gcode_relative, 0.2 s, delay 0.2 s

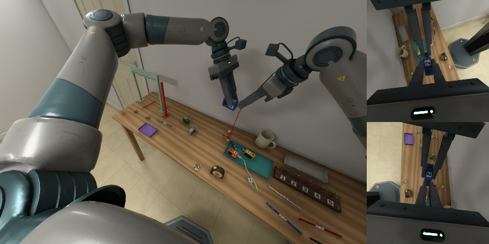R 597 -14 411, 23 43 -87, 94 -33 9, 10. L 610 27 407, -12 -48 -87, -94 34 -6, 25. Base. Head 25 45. Camera 131 35 715, 64 30 -71, 42 -91 0

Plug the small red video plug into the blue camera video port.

T1 G91 G1 X2.2 Y7.5 Z-0.4 A1.3 B-0.2 C0.2 S0.0
T2 G91 G1 X0.0 Y0.0 Z0.0 A0.0 B0.0 C0.0 S0.0
